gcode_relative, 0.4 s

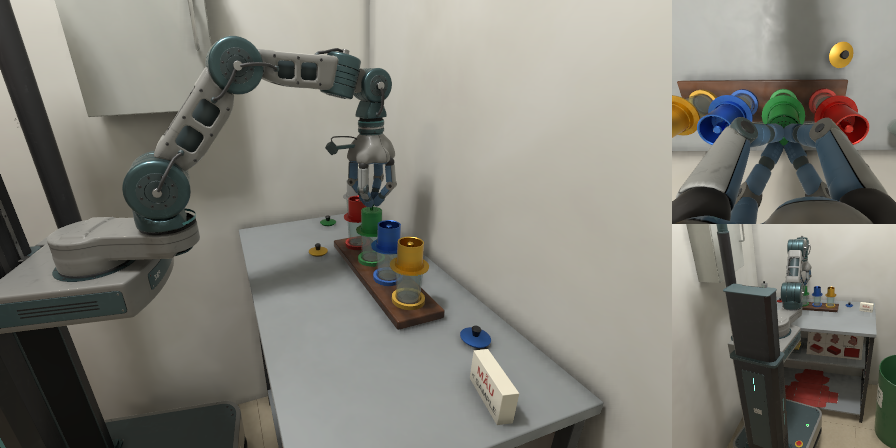R 671 70 194, 1 1 -100, 60 80 1, 8, tips 0 -13 157, 12 0 157, 0 14 157, -14 0 157. Camera 453 -749 486, 14 91 -39, 99 -17 -3

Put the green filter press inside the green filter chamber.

G91 G1 X0.0 Y0.0 Z-10.0 A0.0 B0.0 C0.0 S0.0
M100 (middle) -1.0 0.1 0.4
